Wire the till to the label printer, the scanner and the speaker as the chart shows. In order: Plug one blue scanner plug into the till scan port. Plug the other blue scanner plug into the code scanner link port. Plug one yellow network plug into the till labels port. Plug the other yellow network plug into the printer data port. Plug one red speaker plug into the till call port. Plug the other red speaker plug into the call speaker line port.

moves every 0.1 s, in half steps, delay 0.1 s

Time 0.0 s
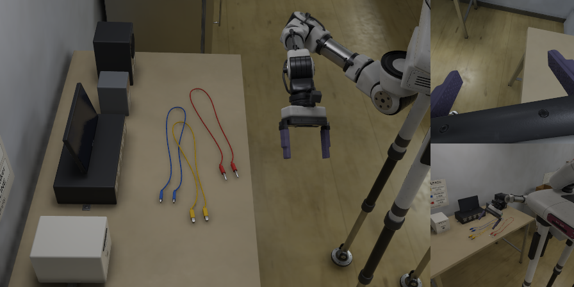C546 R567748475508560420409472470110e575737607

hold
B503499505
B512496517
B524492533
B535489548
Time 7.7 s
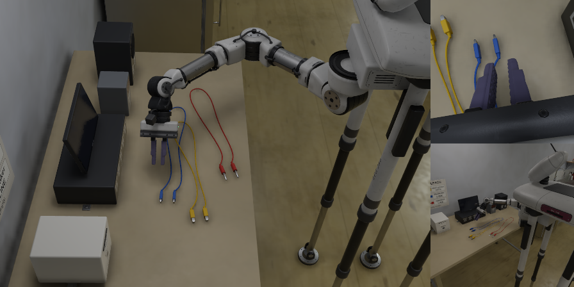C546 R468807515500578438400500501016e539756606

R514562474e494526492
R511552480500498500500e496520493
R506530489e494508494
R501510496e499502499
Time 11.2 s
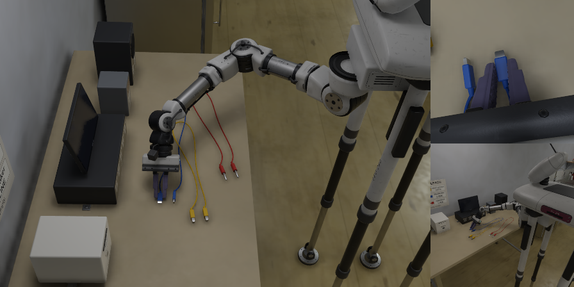C546 R470825501500578438400500499015e532759598

R494472503500512500500
R493458510500522500500
R489456520499536501500
R485462524499546501500
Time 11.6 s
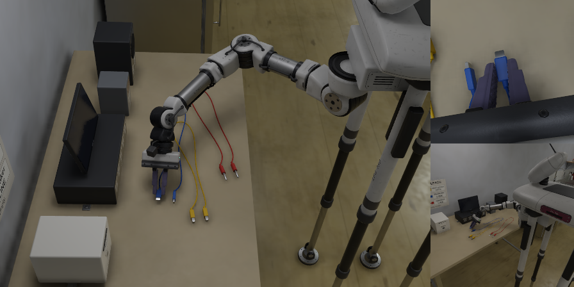C546 R468819502493579439401500511015e535752602

R485464527499550501500
R485466527500552500500
R483470531500554500500
R482476533499554499500e510402484
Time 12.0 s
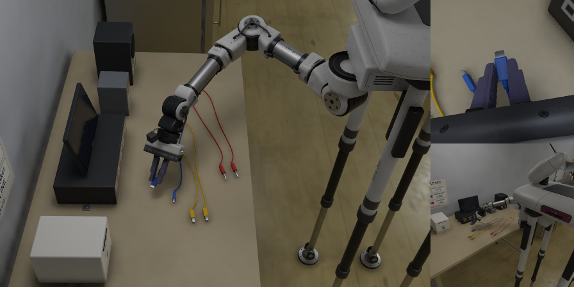C546 R465812508471578445412500547015e538733604

R483484537499554499500e511436491
R485490541499554499500e511470500
R483496545500556500500e509494506
R482496547500556500500
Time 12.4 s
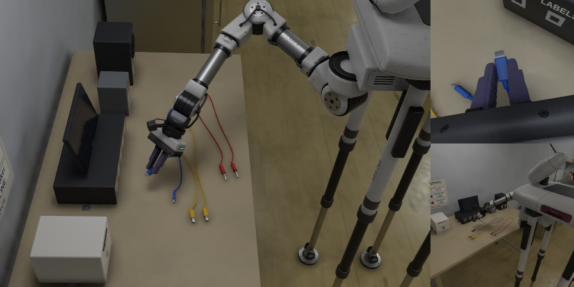C546 R461809516453578460436500577015e541724603

R480496548499556501500
R482498550499556501500
R482498547500554500500
R483502542500550500500e487508490
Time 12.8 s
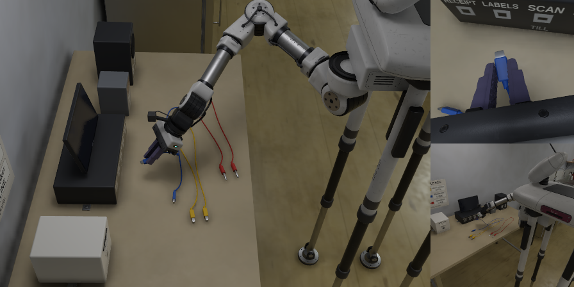C546 R458808526440578482471500596015e541729605

R478508534500540500500e483510486
R472516526500528500500e482520487
R466526514500516500500e479524485
R465528504
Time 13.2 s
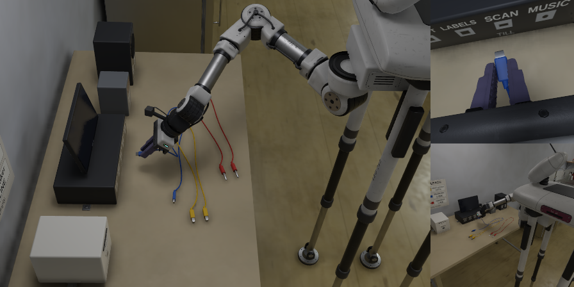C546 R452810532438578498497500600015e537732602

R472524500
R480514500
R492506500
R497502500
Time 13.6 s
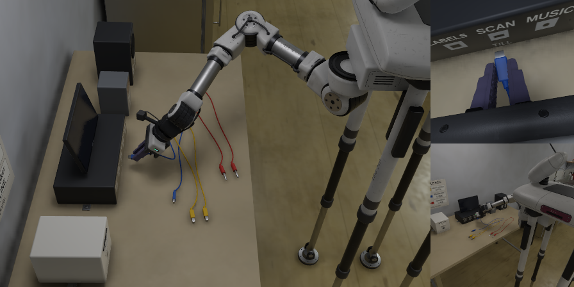C546 R447815533437578499498500600015e535735600

hold
hold
R497500500
R494500500
R492500500499502499500
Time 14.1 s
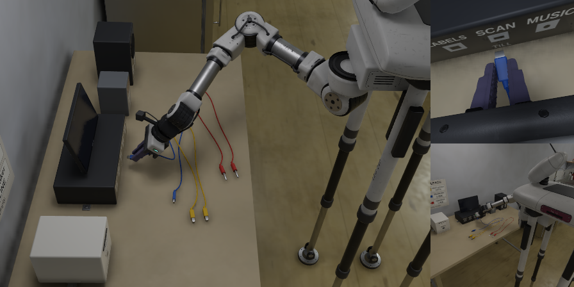C546 R446815533437578499498500600015e534736600

R489500500
R487500501
R489500503
R490500501
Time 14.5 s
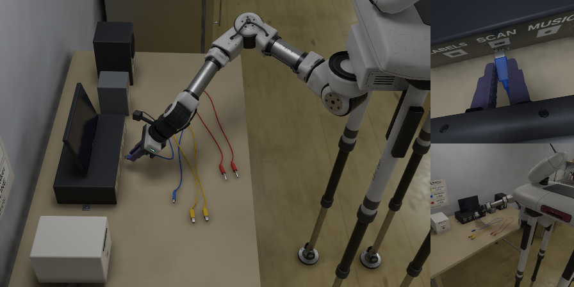C546 R444815533438578499499501600015e533736599

R490500501
R489500500
R489500500
R489498500
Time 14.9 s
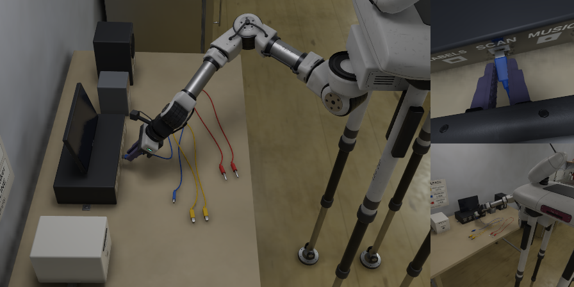C546 R442815533438579499499501600015e533737598

R486498500501500501500
R484498499
R482498499
R480498500
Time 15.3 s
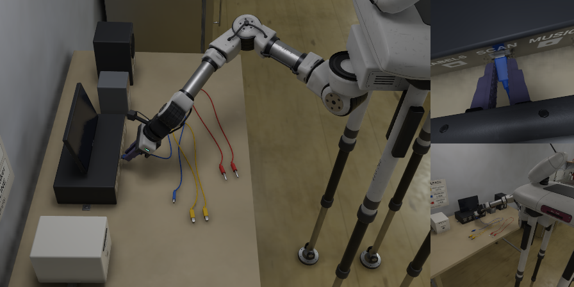C546 R441815533439579500499500600015e532737597

R477498500499500504500
R482498499
hold
hold
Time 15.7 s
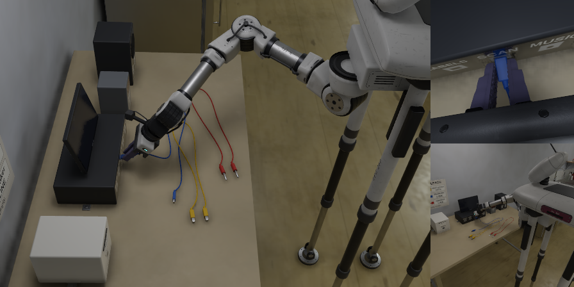C546 R440815533440580500499500600015e531737596

R493498499
R501500499
R503500500
hold
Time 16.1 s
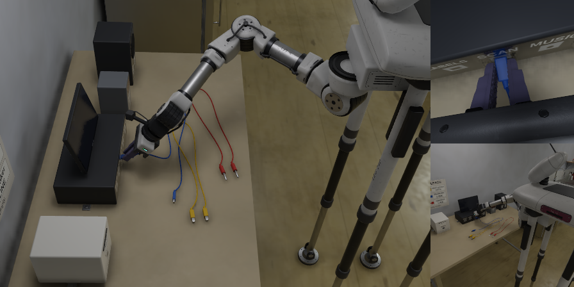C546 R440815533438578499499500600015e532737597

hold
R501500499500500500511
hold
hold
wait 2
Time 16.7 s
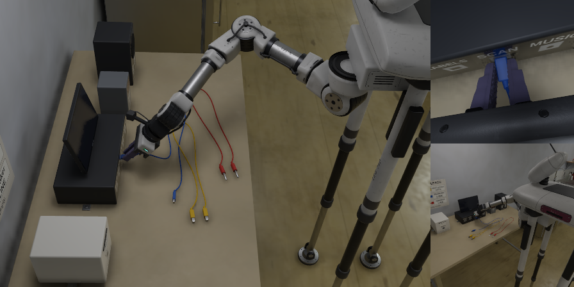C546 R440815533438578499499500600026e532737597

hold
R503494500
R506488500
R511478500500492500500e510478507
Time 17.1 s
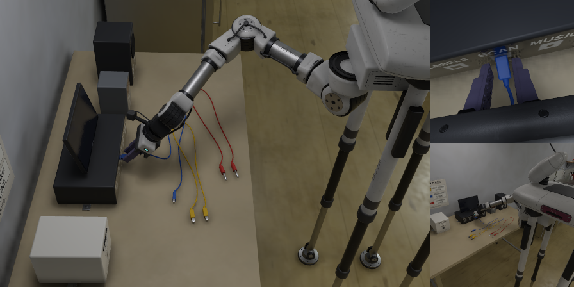C546 R441814533438578499499500600026e532737598

R518470499500482500500e521470518
R523468497500470500500e528464523
R525474494500458500500e534470528
R528480491500450500490
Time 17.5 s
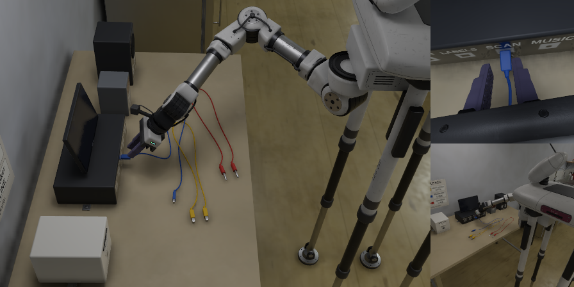C546 R445808532439578487479500598026e538730602

R528482489500446500500
R530486484501444499500
R528492480500444500500
R528498477500444500500
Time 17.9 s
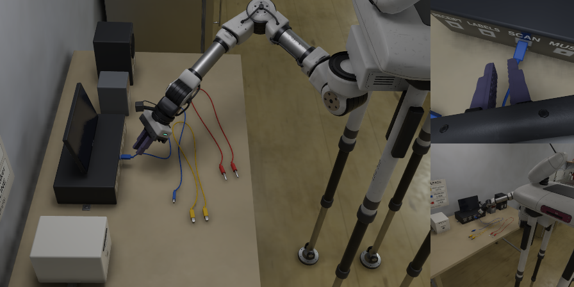C546 R451805529449578464443500582016e543727607

R531500474500444500500
R532500473500444500500
R534502472500444500500
R532502473500444500500
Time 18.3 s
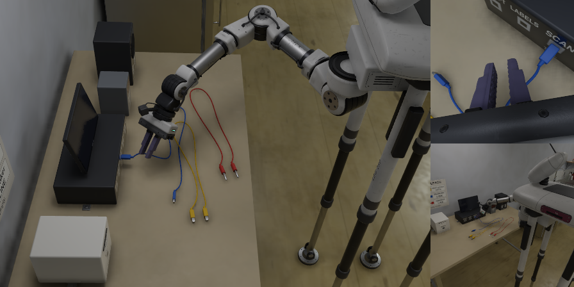C546 R458805523467578447415500553016e545739611

R534502474500444500500
R535502476500446500500
R537506474500448500500
R541516473500458500500
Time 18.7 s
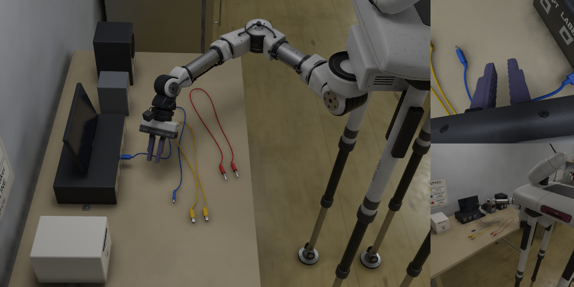C546 R465805518490578438401500517016e542750609

R547528473500470500500
R551540472501482501500
R554548471
R547544476
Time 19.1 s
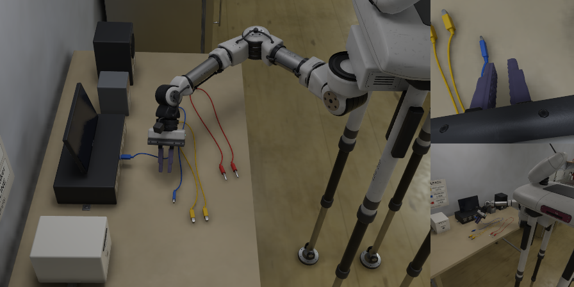C546 R476813512498578438400499502016e542755609

R535532484
R521518490
hold
R501502499
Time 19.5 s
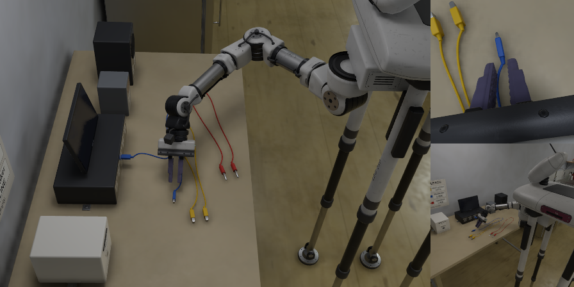C546 R481817510498578438400499502016e544756610

hold
hold
R501506490506500514500
R504510479513502532500
R507512470516502547500
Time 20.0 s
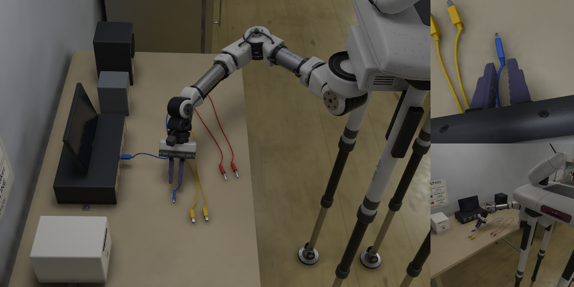C546 R481819508490580441401489502016e543752610

R508512469517502551500e486422486
R511514469516500549500e484452485
R511512472514500542500
R506512480507500527500
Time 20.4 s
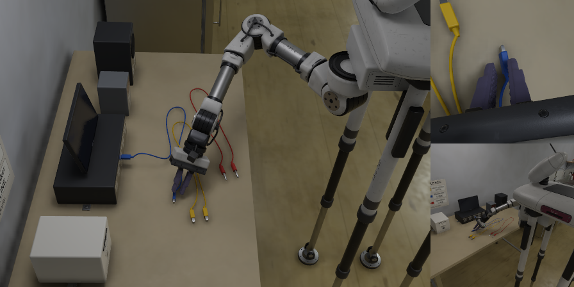C546 R483822501462578450410456499016e540744608

R497512492
R493510499
R489510500
R483510500496498493500
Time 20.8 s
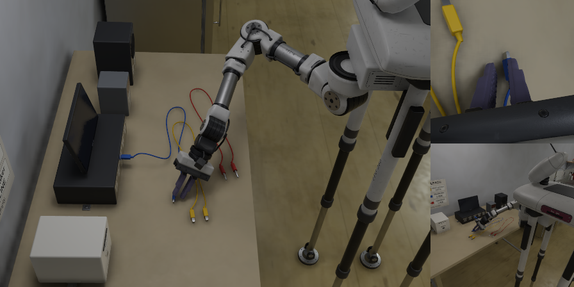C546 R483822500458576451413451499016e540748608

R482510501491496486500
R483512503487494476500
R484514504486494469500e487478484
R484518504487496462500e493522496
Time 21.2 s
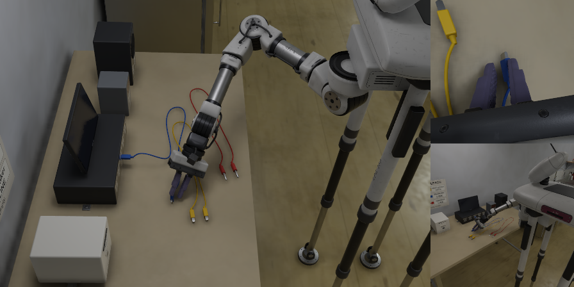C546 R480822500471576442407463499017e539741606

R493522504488498455500
R500524503494500449500
R499512499497500455492
R499510499500500472484
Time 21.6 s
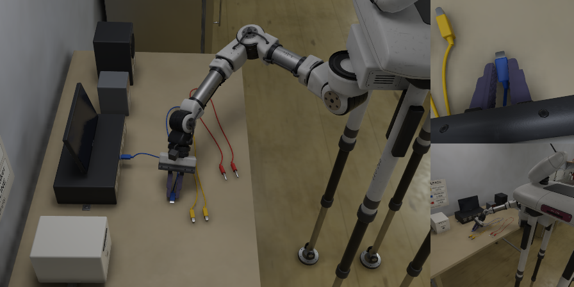C546 R479825501496578438400495500016e536752604

R499508499500500489500
hold
hold
hold
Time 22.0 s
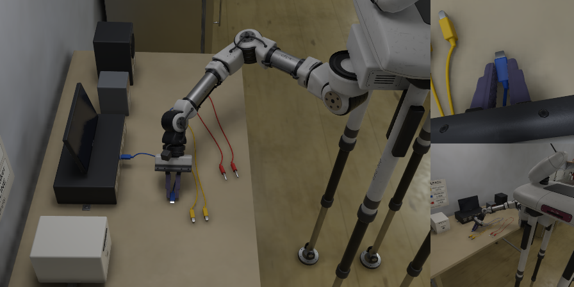C546 R479825501500578437400500500015e536753603

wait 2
R497496500
R496484504500504500500
R492458520500512500500
R487438541500522500500
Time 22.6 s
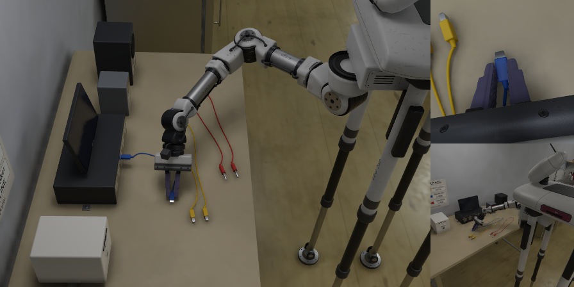C546 R478821502498578438400500503015e537750604

R479434569500536500500
R472442591500546500500
R468460609499552501500
R467478619499554501500
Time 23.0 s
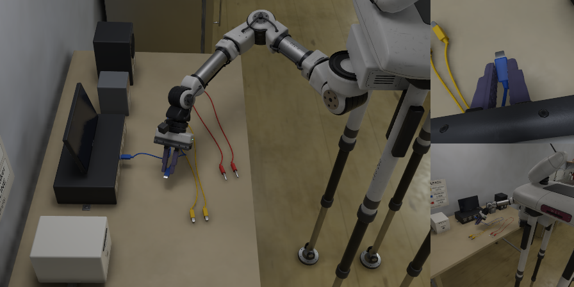C546 R473809520479578442406500534015e548737613

R467490627500554500500
R465496629500554500500
R467498630500554500500
R467498630500554500500
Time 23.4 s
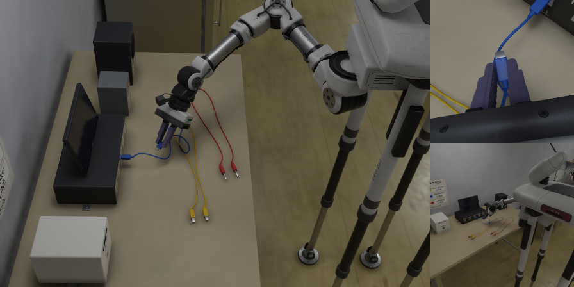C546 R466808547458578454426500568015e560727619

R468496632500554500500e534456503
R468498632500554500500e535482510
R469498633500554500500e535510518
R471498632500554500500e526508514
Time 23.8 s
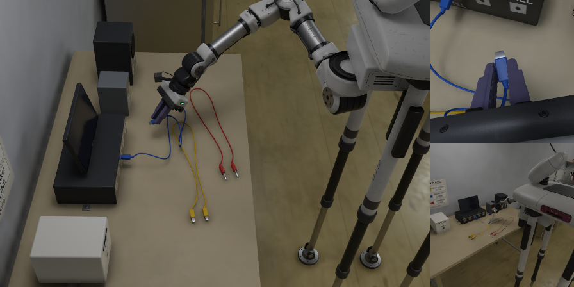C546 R459808574444578473458501591015e568724621

R471498629501554501500e513496504
R469500619501550501500e506512506
R465508595500540500500e494528506
R464518568500528500500
